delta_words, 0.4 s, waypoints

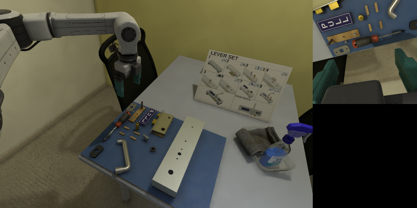R -87 404 573, -2 100 4, -53 2 -85, 94. Base. Camera 1415, 4 65 76, 100 -6 0

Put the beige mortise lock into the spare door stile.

R right 23 down 56 near 68 tipnear 8 cw 15 tipright 5 B500500500
